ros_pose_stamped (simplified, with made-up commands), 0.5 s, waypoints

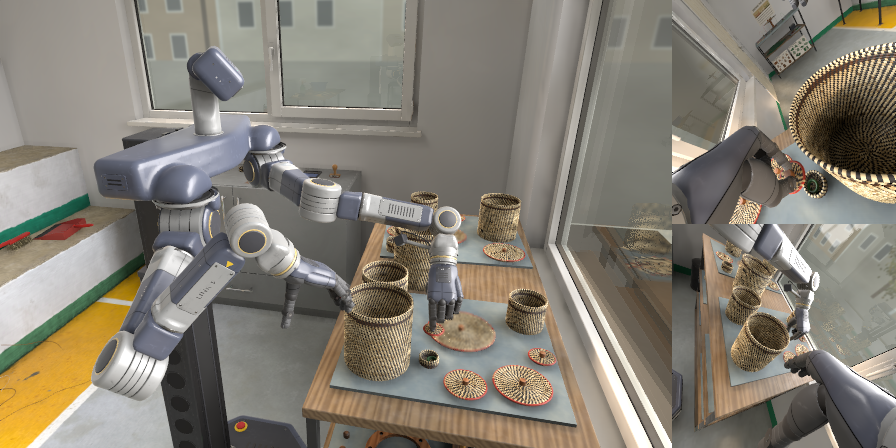R 361 -279 262, 2 3 -100, 71 70 3, 96, tips 15 -12 123, 21 106 124, 4 106 125, -13 107 122, -28 104 102. L 587 -72 126, 0 -3 -100, -8 100 -3, 2, tips 15 -33 124, 18 -56 126, 7 -45 63, -10 -43 56, -22 -41 51. Base. Camera 572 -986 752, -21 90 -39, 97 23 -1
right_pose: {position: {x: 0.3605, y: -0.2789, z: 0.2617}, orientation: {x: 0.384, y: 0.923, z: 0.016, w: 0.005}}
right_gripper: {position: 0.0960}
right_thumb: {thumb_x: 0.0149, thumb_y: -0.0120, thumb_z: 0.1231}
right_index: {index_x: 0.0211, index_y: 0.1057, index_z: 0.1242}
right_middle: {middle_x: 0.0040, middle_y: 0.1063, middle_z: 0.1253}
right_ring: {ring_x: -0.0125, ring_y: 0.1067, ring_z: 0.1216}
right_little: {little_x: -0.0281, little_y: 0.1044, little_z: 0.1022}
left_pose: {position: {x: 0.5871, y: -0.0717, z: 0.1261}, orientation: {x: 0.041, y: -0.999, z: 0.016, w: 0.002}}
left_gripper: {position: 0.0021}
left_thumb: {thumb_x: 0.0153, thumb_y: -0.0335, thumb_z: 0.1240}
left_index: {index_x: 0.0177, index_y: -0.0560, index_z: 0.1261}
left_middle: {middle_x: 0.0068, middle_y: -0.0452, middle_z: 0.0630}
left_ring: {ring_x: -0.0100, ring_y: -0.0432, ring_z: 0.0563}
left_little: {little_x: -0.0223, little_y: -0.0413, little_z: 0.0511}
base: {forward: 0.0000, left: 0.0000, turn_left: 0.000}

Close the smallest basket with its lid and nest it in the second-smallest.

right_pose: {position: {x: 0.3601, y: -0.2793, z: 0.2617}, orientation: {x: 0.384, y: 0.923, z: 0.016, w: 0.004}}
left_pose: {position: {x: 0.5866, y: -0.0712, z: 0.0926}, orientation: {x: 0.001, y: -1.000, z: 0.020, w: 0.002}}
left_gripper: {position: 0.0006}
left_thumb: {thumb_x: 0.0162, thumb_y: -0.0393, thumb_z: 0.1229}
left_index: {index_x: 0.0170, index_y: -0.0499, index_z: 0.1239}
left_middle: {middle_x: 0.0069, middle_y: -0.0452, middle_z: 0.0639}
left_ring: {ring_x: -0.0101, ring_y: -0.0434, ring_z: 0.0561}
left_little: {little_x: -0.0218, little_y: -0.0416, little_z: 0.0517}
base: {forward: 0.0000, left: 0.0001, turn_left: 0.000}
